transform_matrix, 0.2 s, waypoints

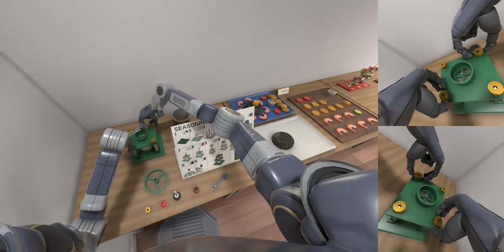R 578 126 139, 0 0 -100, 6 100 0, 31, tips 15 24 124, 24 69 126, 7 70 125, -10 41 66, -21 39 60. L 463 226 140, 0 0 -100, -87 -49 0, 30, tips 15 -24 124, 24 -69 125, 6 -69 125, -10 -40 66, -21 -39 59. Base. Camera 109 -11 691, 61 -10 -79, -17 -99 0
right matrix: -0.998 0.056 -0.002 0.578 0.056 0.998 0.001 0.126 0.002 0.001 -1.000 0.139; gripper: 0.031; thumb: 0.015 0.024 0.124; index: 0.024 0.069 0.126; middle: 0.007 0.070 0.125; ring: -0.010 0.041 0.066; little: -0.021 0.039 0.060
left matrix: 0.490 -0.872 0.000 0.463 -0.872 -0.490 -0.002 0.226 0.002 0.001 -1.000 0.140; gripper: 0.030; thumb: 0.015 -0.024 0.124; index: 0.024 -0.069 0.125; middle: 0.006 -0.069 0.125; ring: -0.010 -0.040 0.066; little: -0.021 -0.039 0.059
base: 0.000 0.000 0.000

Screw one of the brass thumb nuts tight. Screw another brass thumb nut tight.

right matrix: -0.998 0.066 -0.001 0.577 0.066 0.998 -0.001 0.126 0.001 -0.002 -1.000 0.138; gripper: 0.021; thumb: 0.015 0.029 0.124; index: 0.023 0.063 0.126; middle: 0.007 0.065 0.125; ring: -0.010 0.041 0.065
left matrix: 0.490 -0.872 0.000 0.463 -0.872 -0.490 -0.002 0.226 0.002 0.001 -1.000 0.139; gripper: 0.022; thumb: 0.015 -0.028 0.124; index: 0.024 -0.064 0.125; middle: 0.006 -0.064 0.125; ring: -0.010 -0.040 0.065; little: -0.021 -0.039 0.058
